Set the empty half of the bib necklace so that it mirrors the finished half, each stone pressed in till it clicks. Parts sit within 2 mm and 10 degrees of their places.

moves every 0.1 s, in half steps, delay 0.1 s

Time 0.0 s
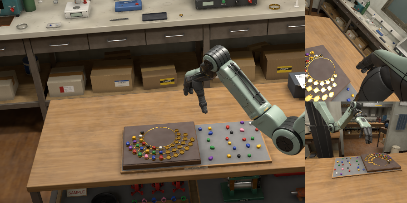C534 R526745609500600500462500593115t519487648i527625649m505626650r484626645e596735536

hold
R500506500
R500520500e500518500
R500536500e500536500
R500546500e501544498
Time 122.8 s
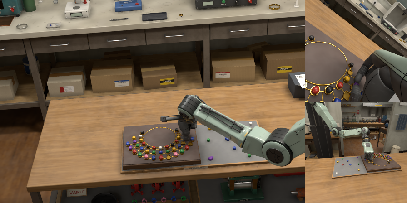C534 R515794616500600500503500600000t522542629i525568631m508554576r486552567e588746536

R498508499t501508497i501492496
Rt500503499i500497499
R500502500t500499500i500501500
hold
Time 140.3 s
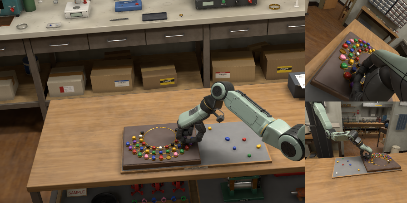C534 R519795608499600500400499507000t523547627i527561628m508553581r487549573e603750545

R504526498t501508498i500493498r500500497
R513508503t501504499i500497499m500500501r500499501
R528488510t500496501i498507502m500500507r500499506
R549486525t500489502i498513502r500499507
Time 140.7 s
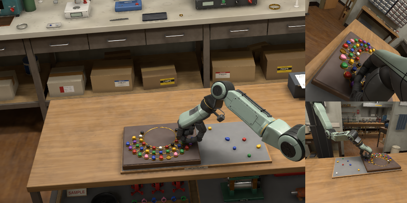C534 R520794608500600500400500507000t522548627i526562629m508552579r487549571e603750545

R567490535i498513501r500500507
R582498542m500500503
R587502546t500497500m500500503r500500503
R588506550
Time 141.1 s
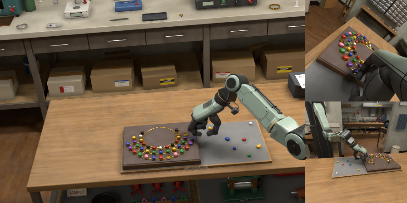C534 R536793616499600500400499507007t522538629i524575630m508552586r487548579e610751547

R591508550m500500503
R592508548
R591508550
R590510549
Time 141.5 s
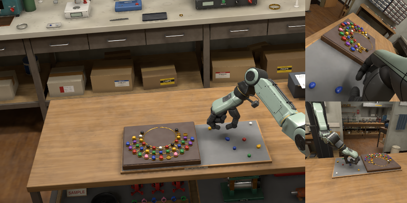C534 R556794627499600500400499507008t522537629i524576630m508552589r487548580e618751551

R588510547
R581512544
R573512540
R561510533
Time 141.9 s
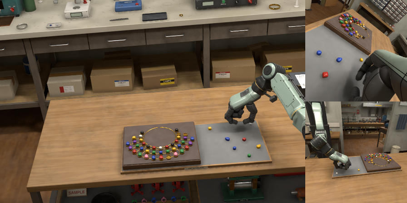C534 R575797637499600499400499507008t522537629i524576630m508552589r487548580e626749557

R546512526501500498500
R530514517
R518514510
hold
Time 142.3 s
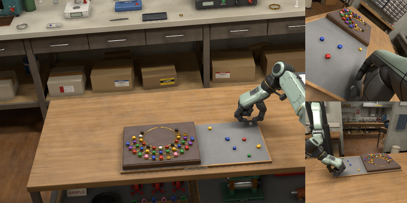C534 R584800643500600500400500507008t522537629i524576630m508552589r487548580e630747561

hold
hold
hold
R500512500
R500522500t500502500i500499500
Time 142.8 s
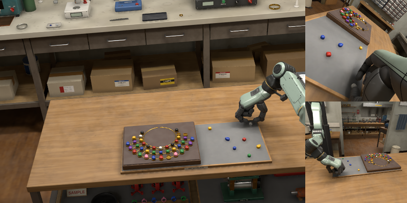C534 R585800643500600500400500507008t522537629i524576630m508552589r487548580e630746561

R500520500t500505500i500495500
R500510500
Rt500503500
Rt500502500i500496500
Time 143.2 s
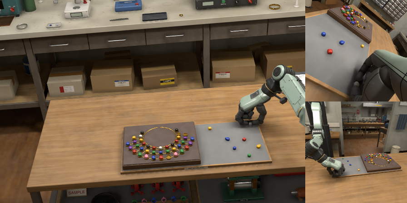C534 R585804643500600500400500507003t522540629i524573630m508552589r487548580e630746561

Rt500502500i500496501
Rt500503500i500496501
Rt500501499i500498499m500500499r500500499
R501504498t501504497i501495497m500500497r500500497
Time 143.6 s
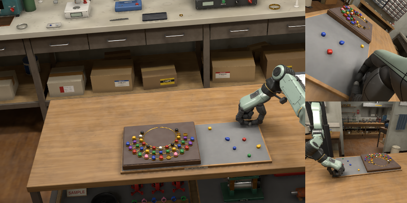C534 R584804643500600500400500507000t522542629i524571631m508552589r487548580e630746561

R494498498t501507495i501493495m500500496r500500496
R483488496m500500496
R462482492t501508497i502492497m500500496r500500496
R442482485m500500496
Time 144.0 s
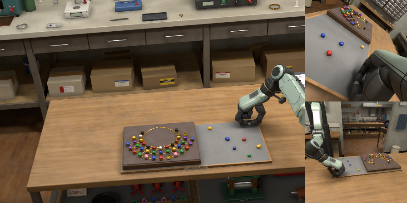C534 R583803642500600500400500507000t523543627i524570630m508552586r487548576e629747561

R424484481m500500496r500500497
R413484480t501508497i501492496m500500496r500501497
R407484477
R405486476m500500496r500501497
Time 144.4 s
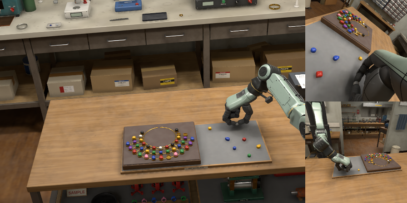C534 R567799639500600500400500507000t523543628i525569630m508552581r487548572e622746560

R405488476
R404488478m500501497r500501497
R404486478
R404486478
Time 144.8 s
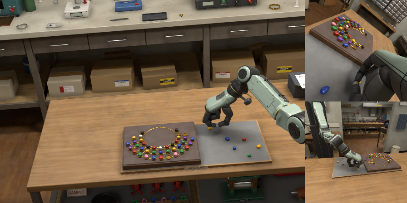C534 R546796634501600500400501507000t523543628i525569630m508553577r487550569e613744559

R407488477m500501500r500502499
R409490479
R416492479
R424494481
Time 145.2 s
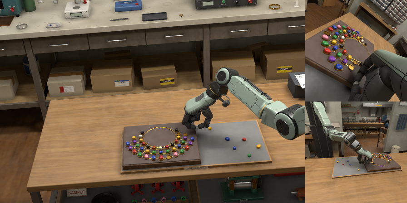C534 R525794629500600500400501507000t523543628i525569630m508554576r487552567e602739559

R439498486
R452500489
R468506492
R481508495
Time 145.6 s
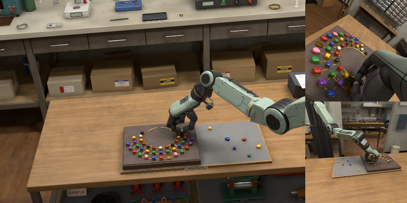C534 R511793625501600500400501507000t523543628i525569630m508554576r487552567e593733560

hold
R498502499
hold
hold
